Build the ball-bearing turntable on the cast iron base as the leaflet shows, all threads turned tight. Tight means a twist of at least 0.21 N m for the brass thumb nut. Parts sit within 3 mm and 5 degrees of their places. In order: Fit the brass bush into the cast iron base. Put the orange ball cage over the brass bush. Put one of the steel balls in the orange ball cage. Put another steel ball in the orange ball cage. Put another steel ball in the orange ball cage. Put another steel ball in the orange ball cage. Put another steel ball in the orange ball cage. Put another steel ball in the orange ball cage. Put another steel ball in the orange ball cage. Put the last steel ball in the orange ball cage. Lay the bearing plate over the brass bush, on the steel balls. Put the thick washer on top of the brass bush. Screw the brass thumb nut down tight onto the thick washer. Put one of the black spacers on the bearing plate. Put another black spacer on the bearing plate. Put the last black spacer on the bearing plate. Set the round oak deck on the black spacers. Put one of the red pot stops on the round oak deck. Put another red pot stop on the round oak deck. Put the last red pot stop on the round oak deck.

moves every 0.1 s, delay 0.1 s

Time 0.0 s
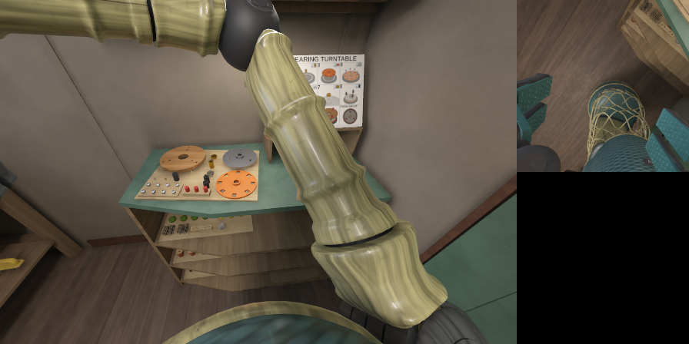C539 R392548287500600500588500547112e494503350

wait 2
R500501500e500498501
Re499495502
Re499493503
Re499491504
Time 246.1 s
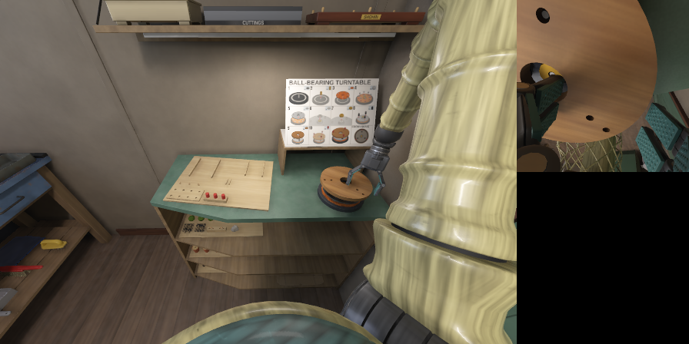C539 R606628383479593471583501444094e577480337

R499482500
R495480500
R490483500501499499493
R481487500501498499500
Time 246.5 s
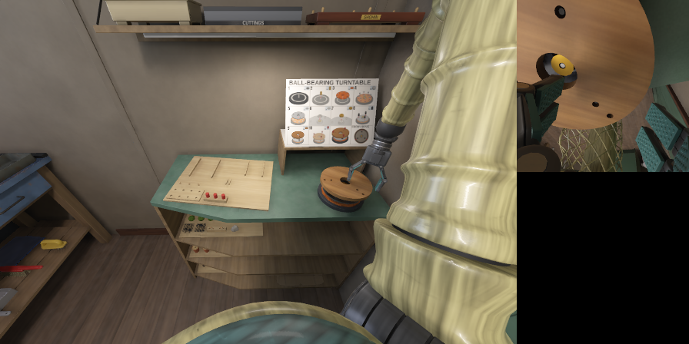C539 R605621383480594471583501444094e575477334

R471490500501498499484
R461494501502497499500
R454497501503496499490
R449501500503496499500
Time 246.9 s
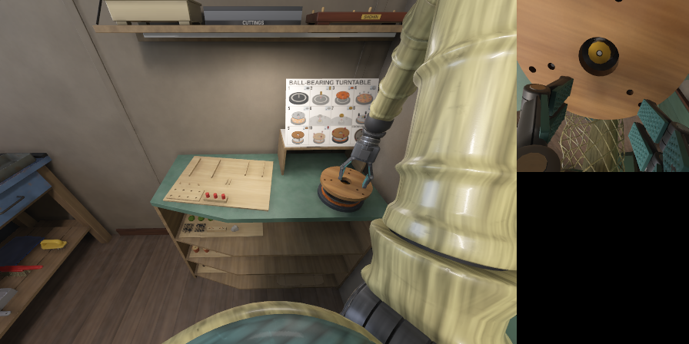C539 R591618383483595473585501448074e566473331

R447503500503496499489
R447503501503495500500
R447503502504495500490
R448503501504496499500
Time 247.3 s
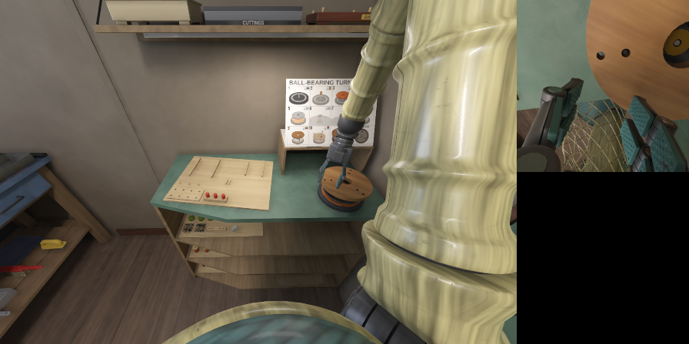C539 R568619384486596476589501454054e553470328

R447503501504496499489
R446503501503496500500
R448503501503496500490
R448504501503496500500e467500495
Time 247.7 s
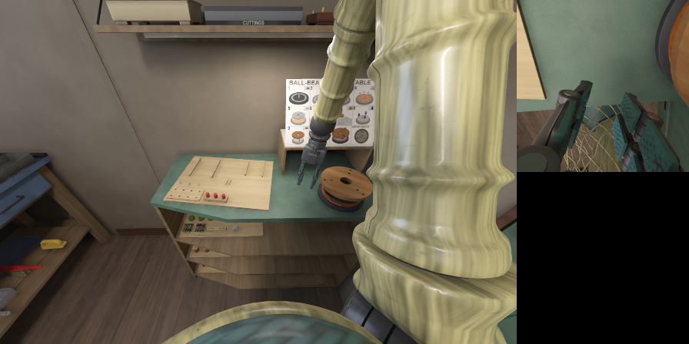C539 R545621384489597480592502460033e540468326

R447503501504495499496e466501495
R447503502504495499500e468501494
R447503501503496500500
R448504501503496500500
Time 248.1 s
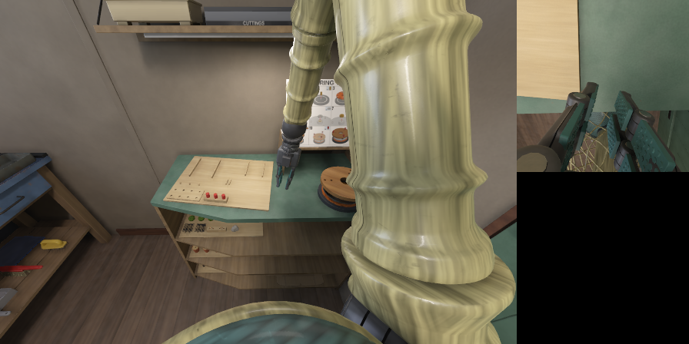C539 R522623384493599484594502467023e524469324

R447503502504496500500
R447503502504496500500
R447503501503495499500
R447503502503495499500
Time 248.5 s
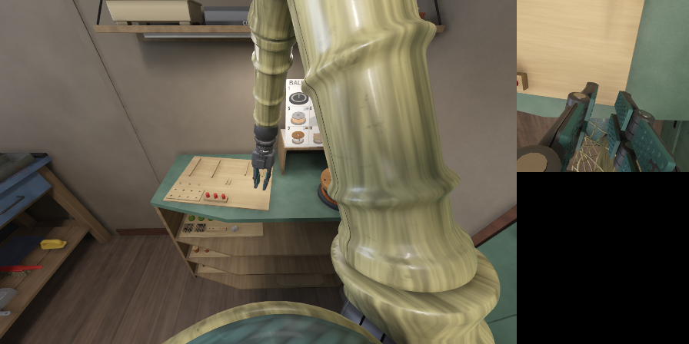C539 R499625385495599489596502473024e510471321

R447503502504496500500
R448503501504496500500
R448503501503495500500
R447504502503495499500
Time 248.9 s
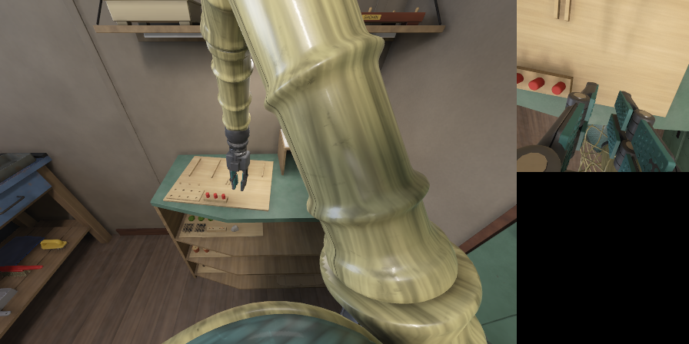C539 R476627385498600494598501480023e494474316

R448505502503496499500e476511495
R452505501503496500500e486509500
R459505501503497500500e493507505
R467507501503497500500e497507509
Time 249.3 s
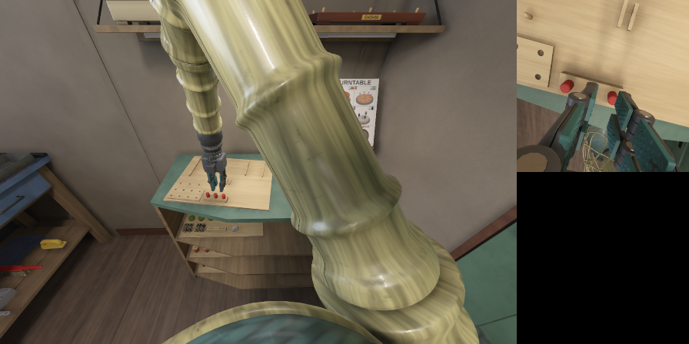C539 R455629385500600498599500486024e483480314

R474508501e499506510
R482509501501499500500e497507508
R490509501e496506505
R496505500e498503503
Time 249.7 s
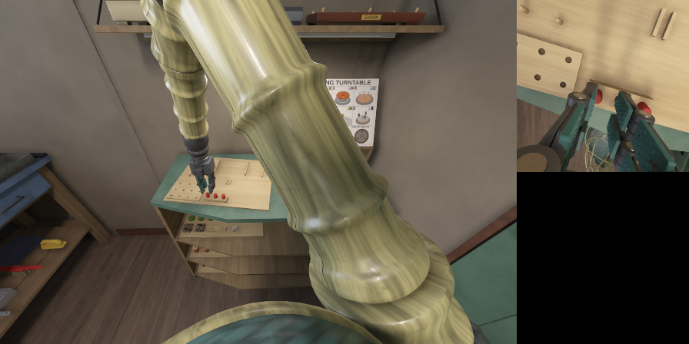C539 R444633386501600500599499489024e481483317

Re500500501
R500500499
hold
R500500500
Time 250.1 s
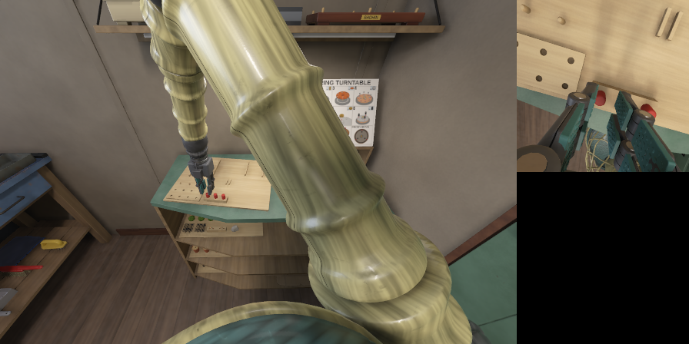C539 R444634386500600500599500489024e480484317

hold
R501500501
R501500501
hold
hold
